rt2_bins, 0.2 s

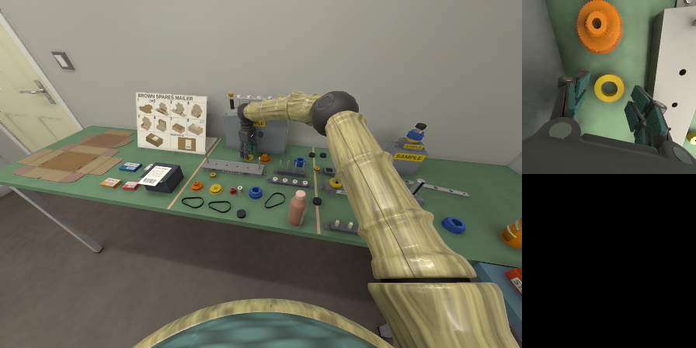R 967 23 906, 0 0 -100, -82 57 0, 70. Base. Camera 135 -5 1454, 76 -4 -65, -5 -100 0

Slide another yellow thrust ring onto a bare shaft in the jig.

0 128 128 124 128 128 140 96 128 128 128
